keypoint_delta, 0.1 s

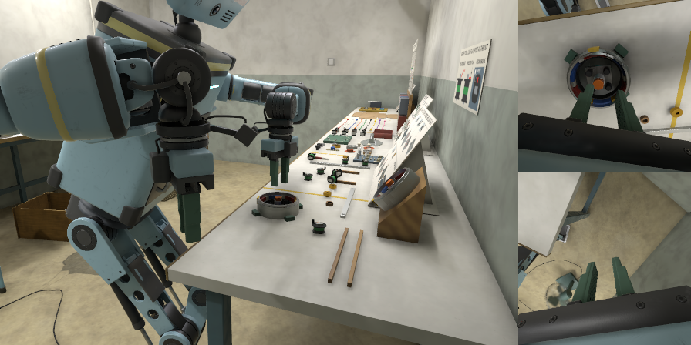R -98 216 453, 1 100 0, 40 0 -92, 24. L 59 296 935, 0 100 -1, 66 1 75, 33. Base. Camera 385, 0 28 96, 100 0 0

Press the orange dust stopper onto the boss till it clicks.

R500500500 L509468528500501501500501501 B500500500
